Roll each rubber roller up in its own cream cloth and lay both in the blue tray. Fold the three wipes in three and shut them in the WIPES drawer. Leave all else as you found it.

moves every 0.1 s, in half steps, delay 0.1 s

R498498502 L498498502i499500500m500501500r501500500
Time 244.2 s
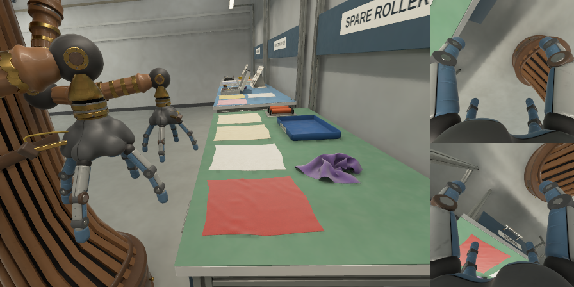C520 R441564353500600500506500600195t500390679i609500679m500609679r391500679e347501309 L445581470500600500494500400196t500610679i610500679m500390679r390500679e343515450

R497496503t500503501i496500501m500496501r504500501 L499496506500498500500t500497501i496500502m500504502r504500502
R495492503t500506502i491500503m500491503r509500503 L501490512500494500500t500493502i490500503m500510503r510500503
R493490506t500502500i499500500m500499500r501500500 L502482518500490500500t500498500i499500500m500501500r501500500
R493486506t500506502i490500503m500490503r510500503 L503476524500486500500t500494502i490500503m500510503r510500503
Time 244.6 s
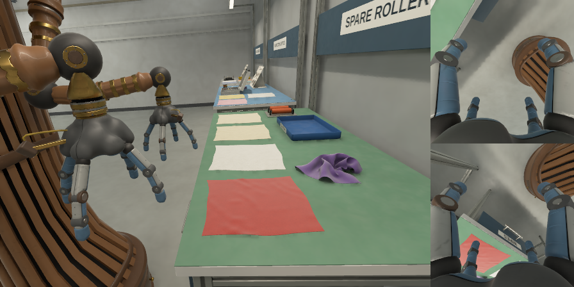C520 R441563354500600500506500600190t500394680i604500681m500604681r396500681e347501309 L446579471500600500497500400190t500605680i604500681m500396681r396500681e344515450

R491484508t500499499i502500498m500502498r498500498 L505472532500482500500t500501499i503500498m500497498r497500498
R490482508t500502499i499500498m500499498r501500498 L506468536500480500500t500498499i500500498m500500498r500500498
R490482508t500501498 L504466538500478500500t500499498i502500497m500498497r498500497
R490480508t500503499i498500499m500498499r502500499 L506466540500478498500t500496499i498500499m500502499r502500499
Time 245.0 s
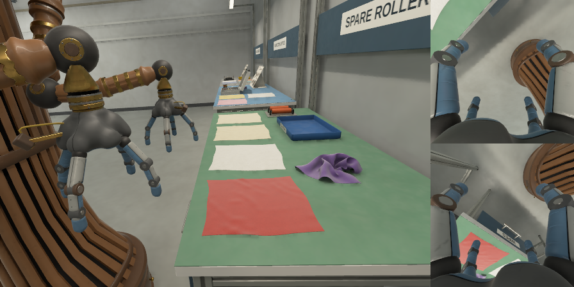C520 R439560355500600500506500600187t500396680i603500679m500603679r397500679e347501309 L447573478500600500511500401188t500604679i603500680m500397680r397500680e347514448

R490480508t500504500i496500500m500496500r504500500 L506466538500478500500t500496500i496500500m500504500r504500500
R490480508t500505500i495500500m500495500r505500500 L506466538500478500500t500495500i495500500m500505500r505500500
R490482508i495500500m500495500r505500500 L506466538500478500500i495500500r505500500
R490480508t500503500i496500500m500496500r504500500 L506466540500478500500t500497500i495500500m500505500r505500500
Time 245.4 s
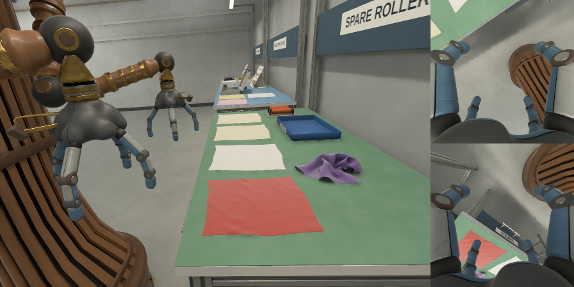C520 R437556356500600500506500600177t500401679i598500679m500598679r402500679e346501308 L449566486500600500528500404177t500598679i599500679m500401679r401500679e353513447

R488480509t500507500i496500500m500496500r504500500 L506466538500478500500t500493500i496500500m500504500r504500500
R488482509t500508500i496500500m500496500r504500500 L506466538500478500500t500493500i495500500m500505500r505500500
R490482508t500509500i495500500m500495500r505500500 L506466538500480500500t500492500i496500500m500504500r504500500
R490480508i495500500m500495500r505500500 L506466540500480500500t500494500i495500500m500505500r505500500
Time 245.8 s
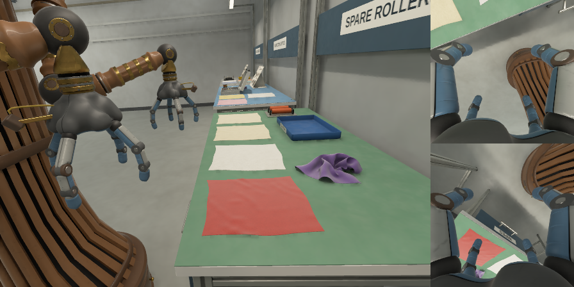C520 R435553358500600500506500600166t500408679i594500679m500594679r406500679e346501308 L450559493500600500542500409167t500592679i594500679m500406679r406500679e360513447

R490480510t500506500i495500500m500495500r505500500e505494493 L506466538500478500500t500494500i495500500m500505500r505500500
R490480510i495500500m500495500r505500500e507488486 L506466538500478498500t500495500i495500500m500505500r505500500
R490482508t500505500i495500500m500495500r505500500e507488486 L506468536502480498500t500495500i495500500m500505500r505500500e526510525
R490484508t500499500i495500500m500495500r505500500 L502476528502484500500t500501500i495500500m500505500r505500500e509522543
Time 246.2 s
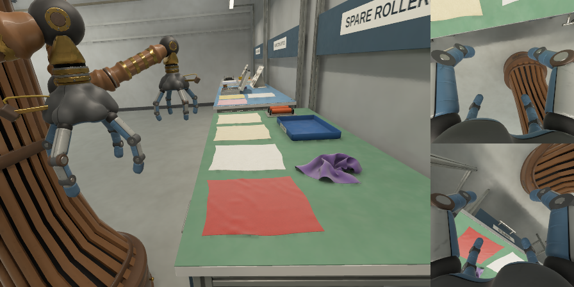C520 R433548359500600500506500600152t500416679i588500679m500588679r412500679e346499307 L452551502500600499558499418152t500584679i588500679m500412679r412500679e368511447

R493488506t500499500i495500500m500495500r505500500 L497488517t500501500i495500500m500505500r505500500e501516533
Rt500500499i496500500m500496500r504500500 L497496507500498498500t500501500i496500500m500505500r504500500e500504510
Rt500502500 Lt500498500m500503500
Rt500499500i497500500m500497500r503500500 L498500500500500500500t500501500i497500500m500503500r503500500
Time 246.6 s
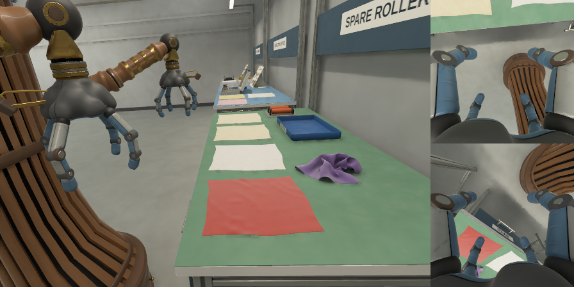C520 R432547360500600500506500600146t500417679i582500679m500582679r418500679e346498306 L452548504501600500562500422147t500584679i582500679m500418679r418500679e369514453

Rt500505500i490500500m500490500r510500500 Lt500494500i490500500m500510500r510500500
Rt500502500i499500500m500499500r501500500 Lt500498500i499500500m500501500r501500500
R497498505i502500500m500502500r498500500 Lt500496500i496500500m500504500r504500500
R495496507 L495498505t500501500i505500500m500495500r495500500
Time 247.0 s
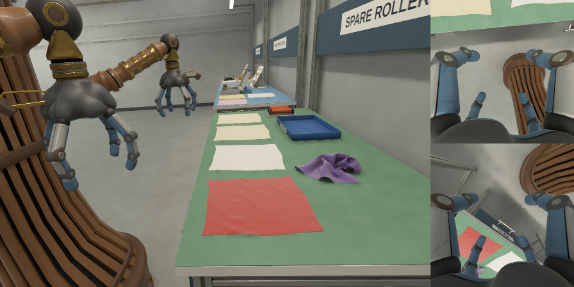C520 R432547360500600500506500600137t500420679i576500679m500576679r424500679e347498306 L453548504501600500562500422137t500580679i576500679m500424679r424500679e369514453

hold
hold
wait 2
L498500502
B501503500
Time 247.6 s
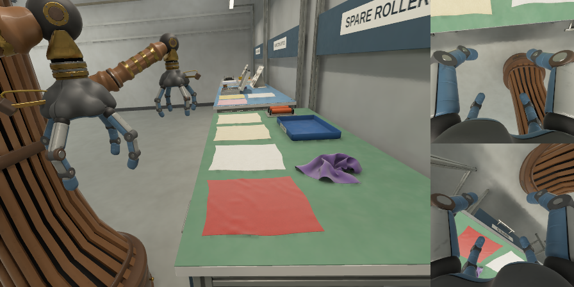C520 R432546360500600500506500600142t500419679i581500679m500581679r419500679e347499306 L452548505501600500562500422142t500581679i581500679m500419679r419500679e369514453

B504508500
B506514500
B509520500
B511525500
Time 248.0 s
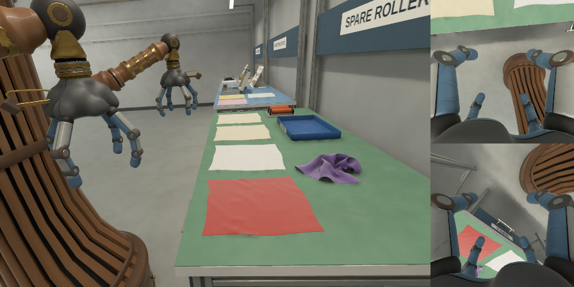C520 R433546363500600500506500600142t500419679i581500679m500581679r419500679e348499309 L454548507501600501562500422142t500581679i581500679m500419679r419500679e371514456

B513530500
B515534501
B518539501
B519543500
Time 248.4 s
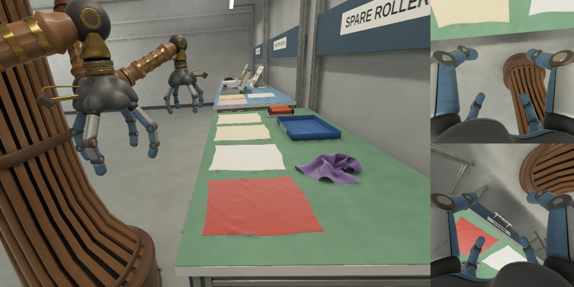C520 R440546376500600500506500600142t500419679i581500679m500581679r419500679e355499322 L460548520501600500562500422142t500581679i581500679m500419679r419500679e377514469

B521548500
B523551501
B525555501
B525558500
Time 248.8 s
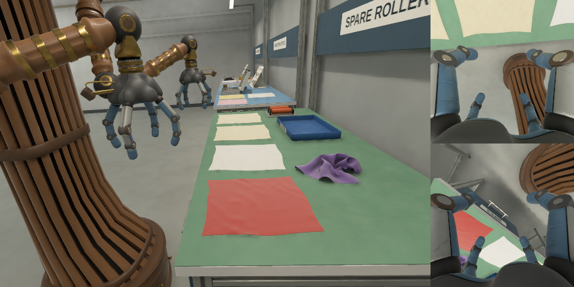C520 R451546396500600500506500600142t500419679i581500679m500581679r419500679e366499342 L470548540501600501562500422142t500581679i581500679m500419679r419500679e388514489

B526560500
B528562501
B529564501
B529566500
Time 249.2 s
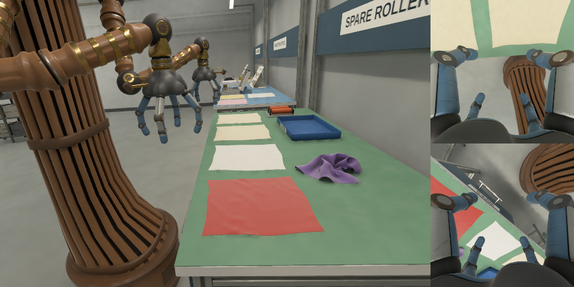C520 R464546422500600500506500600142t500419679i581500679m500581679r419500679e379499367 L483548566501600500562500422142t500581679i581500679m500419679r419500679e401514514

B529567500
B530567501
B530566501
B529566500
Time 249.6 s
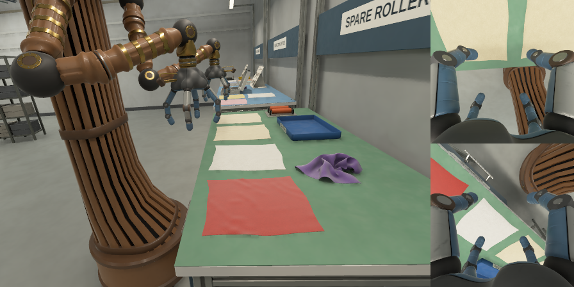C520 R479546451500600500505500600142t500419679i581500679m500581679r419500679e393499396 L498548595501600500563500422142t500581679i581500679m500419679r419500679e415514543

B529565500
B528564501
B527562501
B526559500
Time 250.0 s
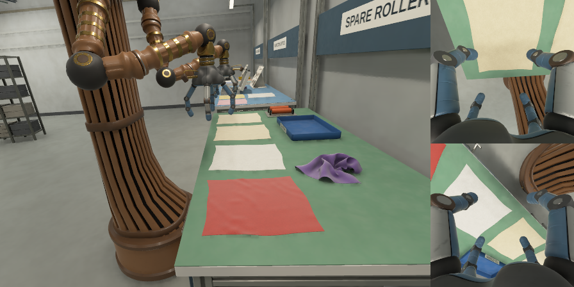C520 R493546479500600500505500600142t500419679i581500679m500581679r419500679e408499424 L512548623501600500563500422142t500581679i581500679m500419679r419500679e429514571

B526556500
B524554501
B522550501
B520546500
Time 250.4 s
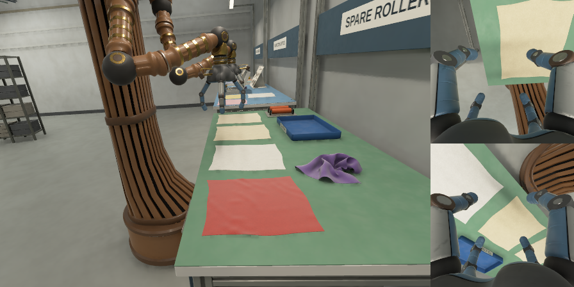C520 R506546504500600500505500600142t500419679i581500679m500581679r419500679e421499448 L525548648500600500563500422142t500581679i581500679m500419679r419500679e442514595

B519542500
B517538500
B515533500
B512528500
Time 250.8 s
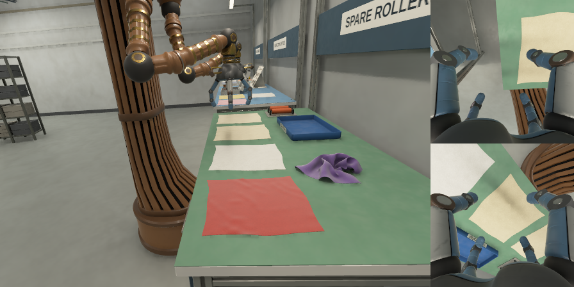C520 R515546522500600500505500600142t500419679i581500679m500581679r419500679e430499466 L534548666500600500563500422142t500581679i581500679m500419679r419500679e451514614

B510523501
B508518501
B505512500
B503506500
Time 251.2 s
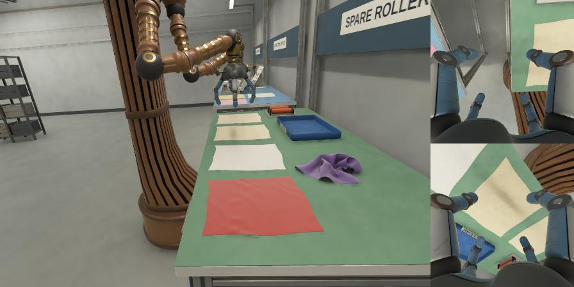C520 R520546533500600500505500600142t500419679i581500679m500581679r419500679e435499477 L539548677500600500563500422142t500581679i581500679m500419679r419500679e456514624

hold
hold
hold
hold
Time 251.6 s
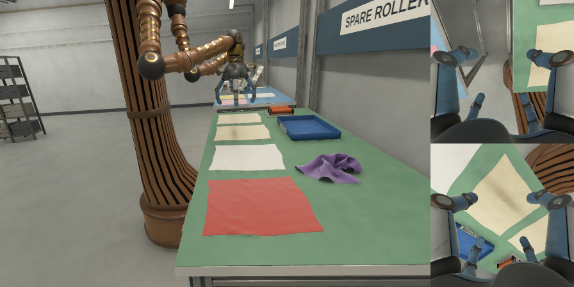C520 R521546534500600500505500600142t500419679i581500679m500581679r419500679e436499478 L540548678501600500563500422142t500581679i581500679m500419679r419500679e457514625

hold
E501500
E511498
E527495
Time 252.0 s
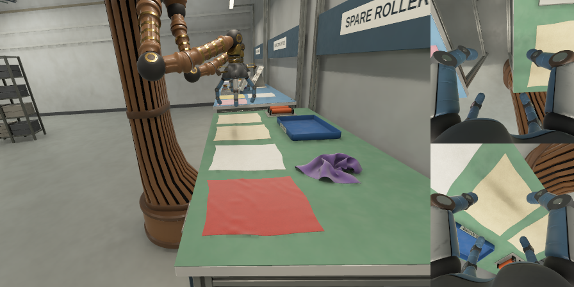C520 R521546534500600500505500600142t500419679i581500679m500581679r419500679e436499478 L540548678500600500563500422142t500581679i581500679m500419679r419500679e457514625

E536493
E530494
hold
R498498502
